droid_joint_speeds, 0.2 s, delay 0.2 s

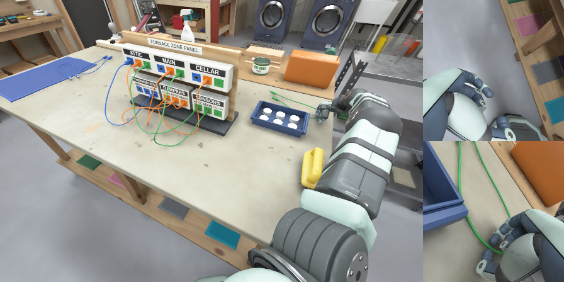R joints 144 71 -45 37 -21 -36 -15, 321 -812 -2, 7 7 -100, 71 -71 0, 3, tips 14 27 91, 16 49 92, 5 37 62, -8 34 56. L joints 165 28 -20 94 -16 -61 41, 459 327 170, -20 -79 -57, -58 -37 72, 20, tips 14 -17 90, 14 -62 91, 5 -37 62, -8 -34 55. Torso joints 650. Base. Head -37 46. Camera 117 -51 505, 55 -42 -72, -61 -79 0

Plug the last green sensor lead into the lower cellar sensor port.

[-0.03, 0.02, 0.03, -0.01, 0.01, 0.00, -0.01, 1.00, -0.001, 0.018, 0.000, 0.006, -0.014, -0.005, 0.000, 0.000, 0.000, 0.000, 0.000, 0.000, 0.00, 0.00, 0.00, 0.00, 0.00, 0.00, 0.00, 0.75, 0.000, 0.000, 0.000, 0.000, 0.000, 0.000, 0.000, 0.000, 0.000, 0.000, 0.000, 0.000, 0.000, 0.000, 0.000, 0.00, 0.00, 0.00]
